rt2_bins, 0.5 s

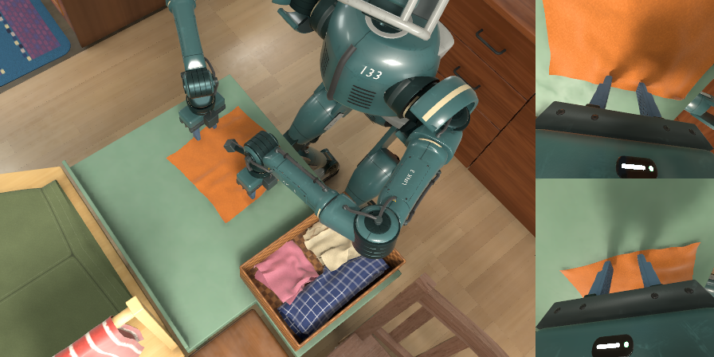R 409 -181 20, 0 0 -100, -100 -8 0, 44. L 393 37 20, -1 0 -100, -100 -9 1, 44. Base. Camera 734 437 1212, -28 -31 -91, -79 61 4

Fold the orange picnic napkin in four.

0 128 128 118 128 128 128 153 127 128 117 128 128 128 153 128 128 128
